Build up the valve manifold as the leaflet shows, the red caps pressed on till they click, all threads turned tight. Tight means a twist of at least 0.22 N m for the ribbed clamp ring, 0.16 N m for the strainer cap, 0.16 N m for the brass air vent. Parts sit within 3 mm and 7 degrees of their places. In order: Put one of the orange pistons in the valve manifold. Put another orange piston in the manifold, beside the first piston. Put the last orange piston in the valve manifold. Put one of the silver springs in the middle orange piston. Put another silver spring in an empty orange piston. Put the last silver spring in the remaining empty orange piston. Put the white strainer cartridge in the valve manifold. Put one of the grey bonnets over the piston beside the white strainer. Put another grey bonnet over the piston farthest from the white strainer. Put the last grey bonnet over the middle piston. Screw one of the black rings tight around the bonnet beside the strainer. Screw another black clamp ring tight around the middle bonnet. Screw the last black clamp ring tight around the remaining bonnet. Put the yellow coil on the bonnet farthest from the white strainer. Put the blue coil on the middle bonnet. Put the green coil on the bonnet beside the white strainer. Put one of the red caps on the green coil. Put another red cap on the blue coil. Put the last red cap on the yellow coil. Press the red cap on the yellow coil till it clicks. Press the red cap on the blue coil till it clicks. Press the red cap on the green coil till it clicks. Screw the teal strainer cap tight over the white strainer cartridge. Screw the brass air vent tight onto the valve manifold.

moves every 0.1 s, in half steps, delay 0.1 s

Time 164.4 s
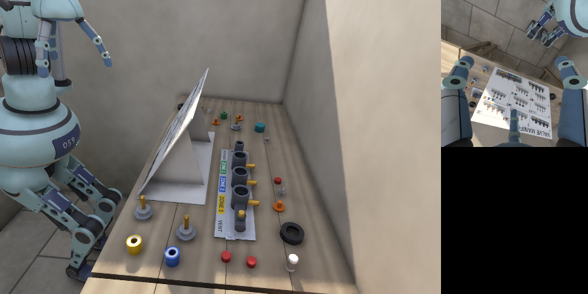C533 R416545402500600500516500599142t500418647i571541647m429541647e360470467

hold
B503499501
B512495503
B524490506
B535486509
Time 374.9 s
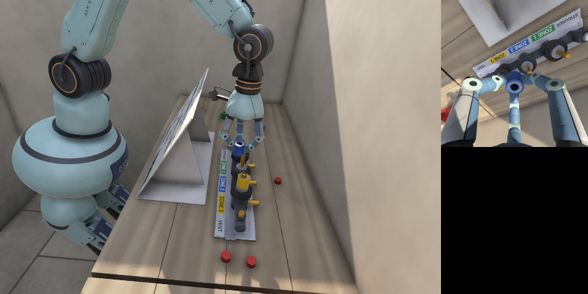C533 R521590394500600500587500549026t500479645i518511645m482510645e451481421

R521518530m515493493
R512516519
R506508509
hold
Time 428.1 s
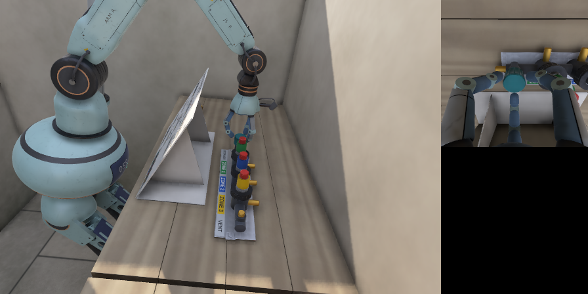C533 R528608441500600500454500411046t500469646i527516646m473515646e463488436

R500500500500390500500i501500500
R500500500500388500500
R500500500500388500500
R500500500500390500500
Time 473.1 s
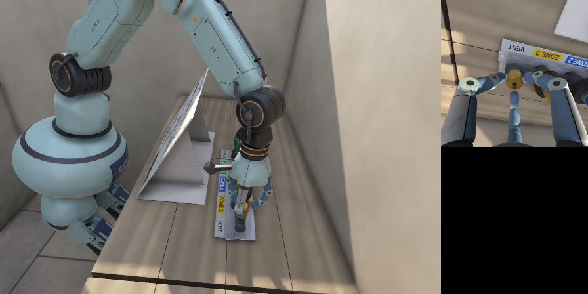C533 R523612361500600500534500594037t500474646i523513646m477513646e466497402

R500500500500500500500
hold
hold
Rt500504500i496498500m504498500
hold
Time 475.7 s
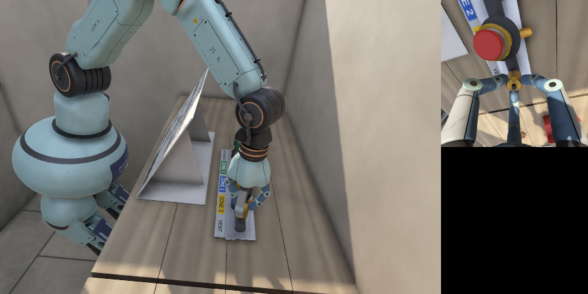C533 R522612361500600500558500419024t500479645i516511645m483509645e466497402

R503498503500602500500
R505498502500602500500
R505498502499604498500
R505496502499604498500
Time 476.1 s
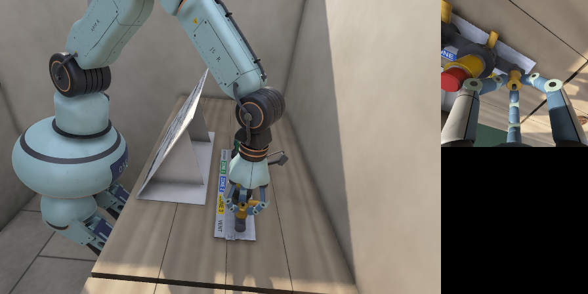C533 R522612361500600500485500401024t500480645i517511645m484509645e466497402

R505496502500604500500
R504498500500604500500
R504498500497604499500
R506496500497604499500
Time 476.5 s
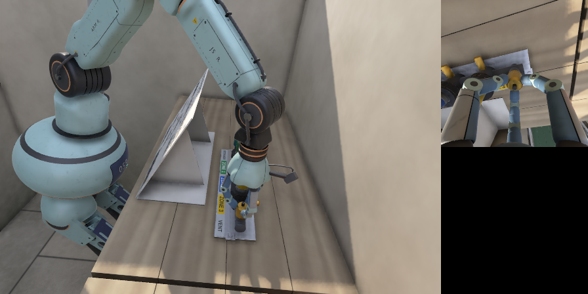C533 R522612361500600500420500440024t500480645i517511646m484510645e466497402

R506496500500602500500
R504496499500602500500t500516492i480484487m520488488
R504496499499592498500
R504496499499574498500
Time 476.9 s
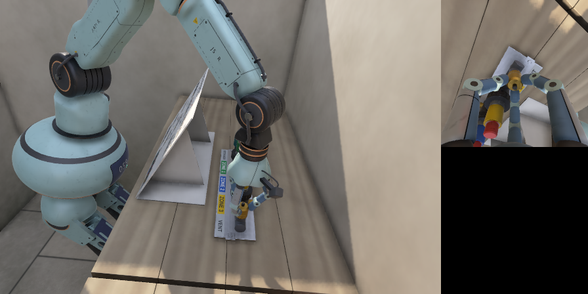C533 R522612361500600500401500511024t500480645i517511646m484510645e466497402

R504496499500542500500
R504496499500516500500
hold
hold
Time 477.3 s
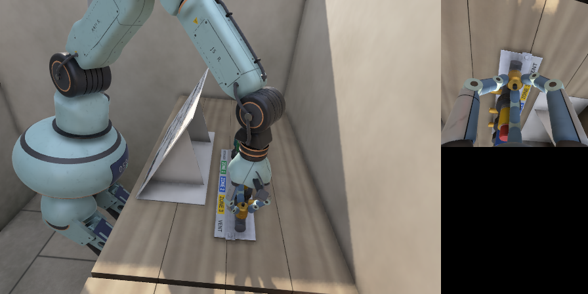C533 R523612361500600500407500537024t500480645i518511646m484510645e466497402

Rt500512494i484488490m515491491
R504496499499496498500t500504498i494496497m505497497
Rt500499500i501500500m499500500
R504494499500492500500t500497500i503501500m497501500
R502486499500476500500t500497500m498501500
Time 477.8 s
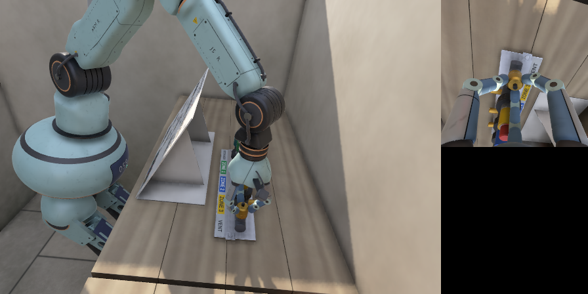C533 R523612361500600500407500536026t500480645i518512646m483511645e466497402

R500480500500458500500
R500484500500432500500i501500500m498501500
R500494500500408500500t500498500m497501500
R500500500500398500500t500498501i502501500m497501501
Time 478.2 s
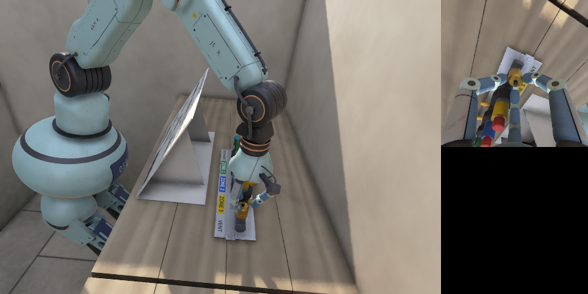C533 R523609361500600500400500506031t500477645i521513646m481512646e465496403

R500500500500396500500t500498501m497501501
R500500500500396500500t500498501
R500500500500396500500
R500500500500396500500
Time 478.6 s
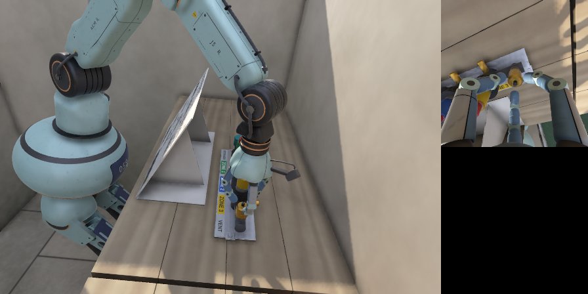C533 R523609361500600500424500435036t500474646i522513646m478513646e465496403

R500500500500396500500
R500500500500396500500
R500500500500396500500
R500500500500396500500
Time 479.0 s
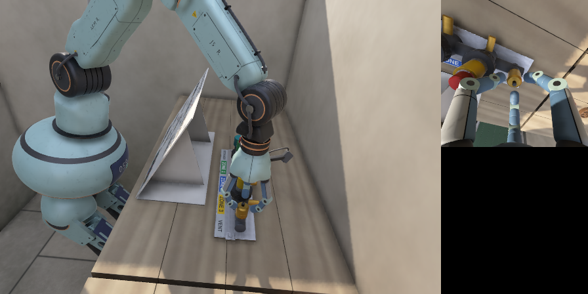C533 R523609361500600499492499400037t500474646i523514646m478513646e465496403

R500500500501396502500
R499500498501398502500
R500500500500396500500
R500500500502396499500
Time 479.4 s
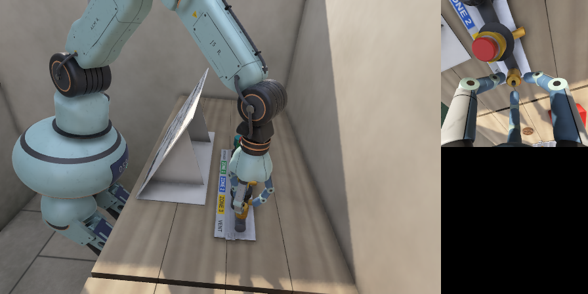C533 R523609361500600499564500423037t500474646i523514646m478513646e465496403

R500500500500396500500
R500500500500396500500
R500500500500396500500
R500500500500398500500
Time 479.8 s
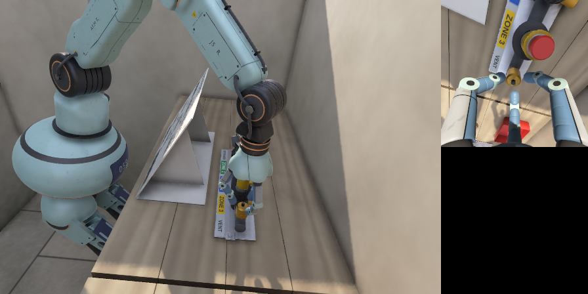C533 R523609361500600500600500491037t500474646i523514646m478513646e465496403

R500500500500396500500
R500500500500396500500
R500502500500398500500
R500512500500408500500
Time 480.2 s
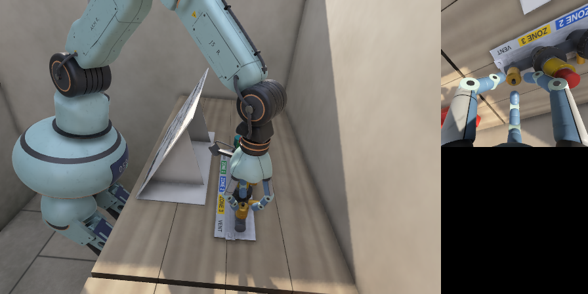C533 R523609361500600500578500563037t500474646i523514646m478513646e465496403

R500520500500426500500
R500516500500456500500
hold
hold
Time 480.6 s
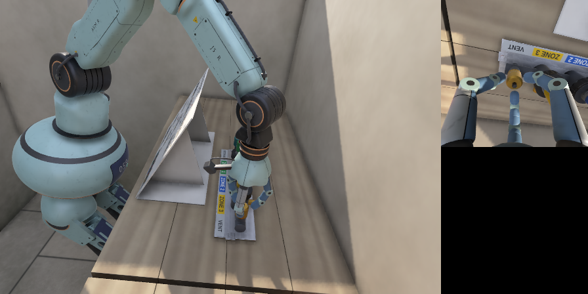C533 R523612361500600500535500594037t500474646i523514646m478513646e466497402

hold
Rt500504500i497498500m504498500
hold
Rt500504500m504498500
Rt500504500i497498500m504498500
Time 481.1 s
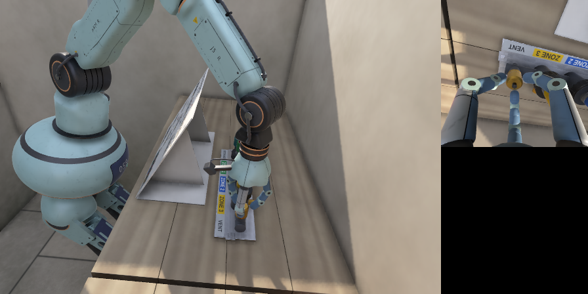C533 R523612361500600500534500594032t500476646i521513646m480512646e466497402

Rt500499500i497498500
Rt500501500i499499500m500499500
Rt500507497i492495496m508495496
Rt500515493i483490490m517490490
Rt500520490i477487486m523487485
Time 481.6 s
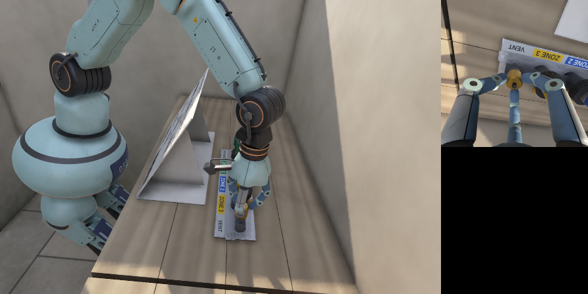C533 R523612361500600500534500594027t500478647i519511646m483510646e466497402

Rt500516492i481489489m518489489
R500498500500512500500t500512495i485491493m514492493
R500498500500536500500
R500498500500564500500
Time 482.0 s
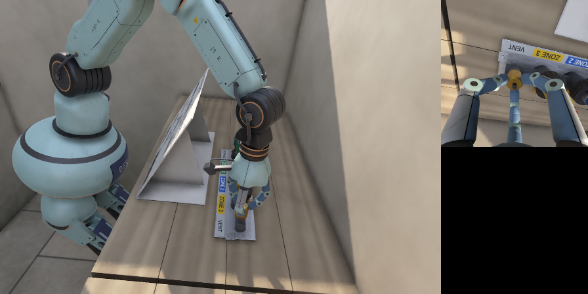C533 R523612361500600500537500593024t500479646i518511645m485509645e466497402

R500498500500588500500i485491492
R500498500500600500500
R501498502500604500500t500514494i484491491m515491491
R501498502500604500500t500516493i481490490m517490490
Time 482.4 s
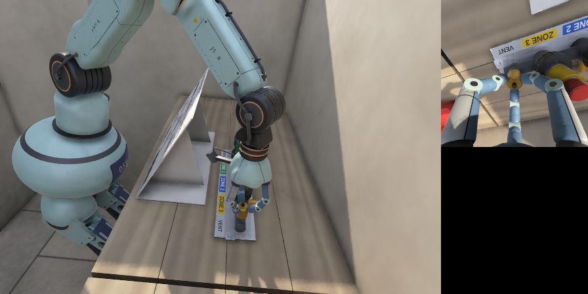C533 R523612361500600500583500556024t500479646i518510646m485509646e466497402

R501498502500604500500t500518491i480488488m519489488
R501498502500602500500t500519491i479488488m521489487
R501498502500602500500
R501498504500602500500
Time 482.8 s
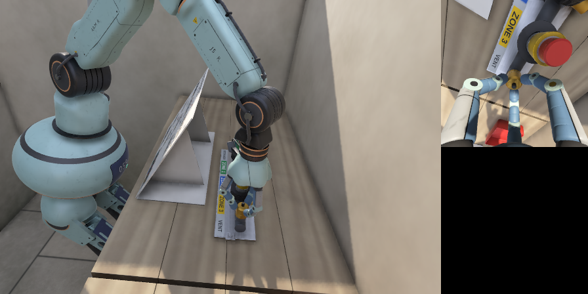C533 R523612361500600500598500482024t500479646i517510645m484508645e466497402

R501498504500604500500
R503498503500604500500
R503498503500604500500
R503498503499604498500
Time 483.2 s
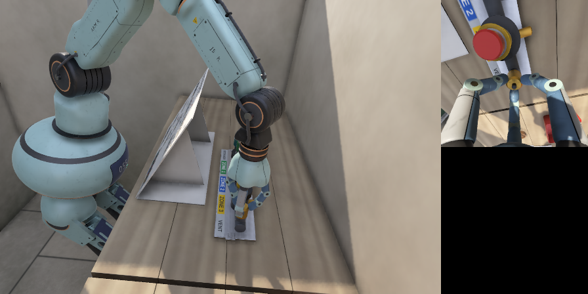C533 R522612361500600500558500419023t500479646i517511645m484509646e466497402

R505498502499602498500i481486488
R505498502500602500500
R505498502500602500500
R505498502499602498500
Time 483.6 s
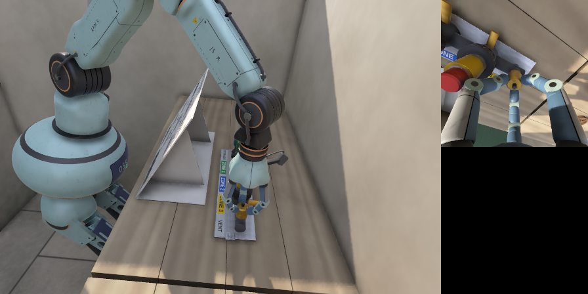C533 R522612361500600500485500401023t500480646i517511645m484509646e466497402

R504498500499604498500
R506498500500604500500
R506498500500604500500
R506496500497604499500
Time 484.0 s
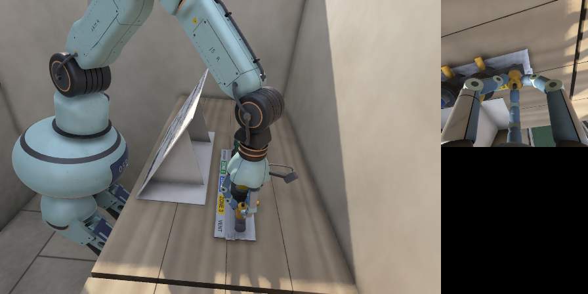C533 R522612361500600500420500440023t500480646i517512646m484510646e466497402

R504496499497602499500
R504498499499596498500
R504496499500584500500
R504496499500560500500i480485487
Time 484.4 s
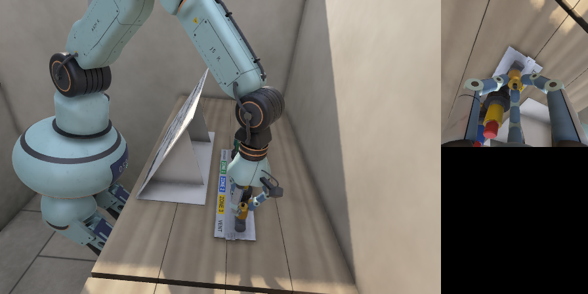C533 R523612361500600500400500510023t500480646i517512646m484510646e466497402

R504498499500528500500
hold
hold
R503496497499498498500t500513494i484488491m516490491
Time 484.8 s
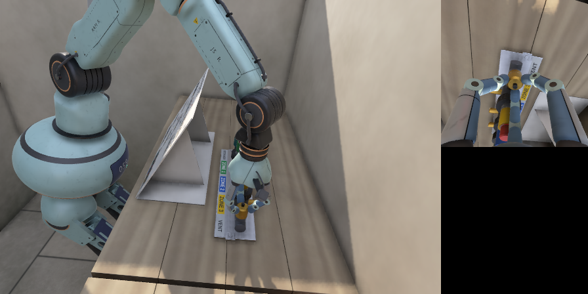C533 R523612361500600500407500537024t500480646i518511646m485510646e466497402

Rt500504498i494496497m506496497
R502496499499496498500t500499500i501500500m499500500
R502496499500492500500t500497500i503501500m497501500
R502486499500478500500t500496500i503501500m497502500
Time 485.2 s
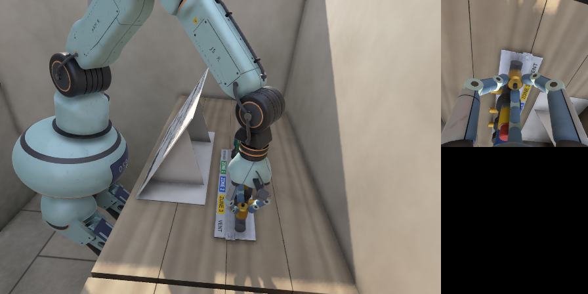C533 R523612361500600500407500536026t500480646i519513646m484511646e466497402

R502480499500458500500
R500484500500430500500m497502500
R499494498500408500500t500498500i501500500m497501500
R499500498500398500500i501500500m497501500
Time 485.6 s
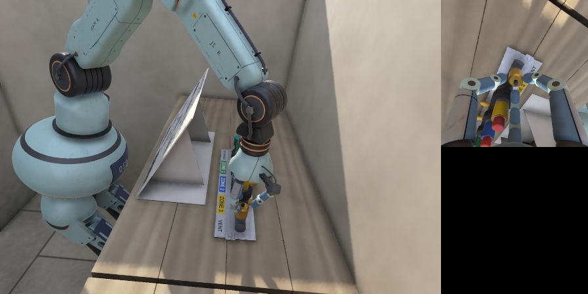C533 R523609361500600500400500505032t500476646i521513646m481513646e465496403

R500500500500396500500
R500500500500398500500t500499501
R500500500500396500500
R500500500500396500500i501500500
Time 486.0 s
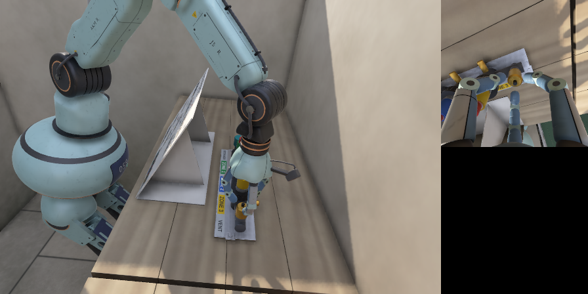C533 R523609361500600500425500434036t500474646i522513646m478514646e465496403

R500500500500396500500m499500501
R500500500500396500500
R500500500500398500500
R500500500500398500500
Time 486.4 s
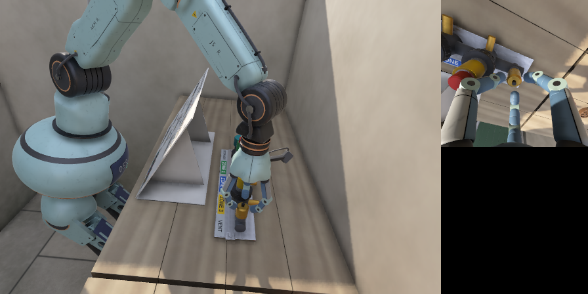C533 R523609361500600499492499400037t500474647i523513646m477514647e465496403

R500500500500396500500
R500500500501396502500
R500500500501396502500
R500500500500396500500
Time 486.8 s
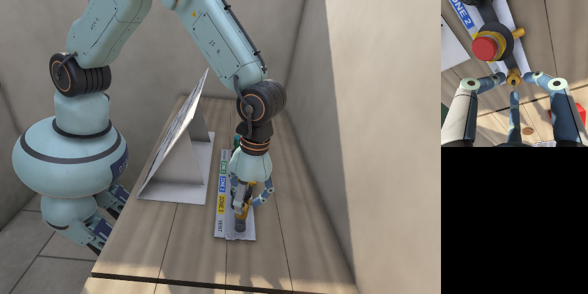C533 R523609361500600499564499423037t500474647i523513646m477514647e465496403

R500500500500396500500
R500500500500396500500
R500500500500396500500
R500500500500398500500
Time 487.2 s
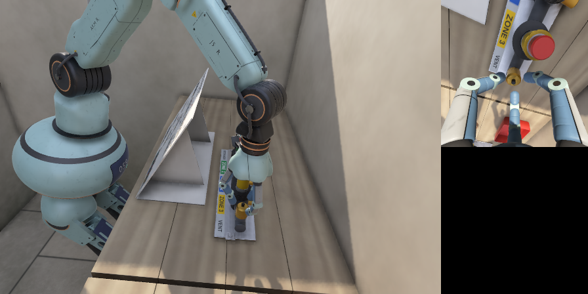C533 R523609361500600499600500491037t500474647i523513646m477514647e465496403

R500500500501398502500
R500500500501396502500
R500502500500398500500
R500512500500408500500
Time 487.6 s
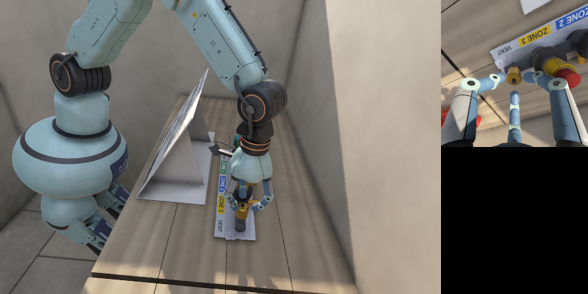C533 R523609361500600500578500562037t500474647i523513646m477514647e465496403

R500520500500426500500
R500516500500456500500
hold
hold
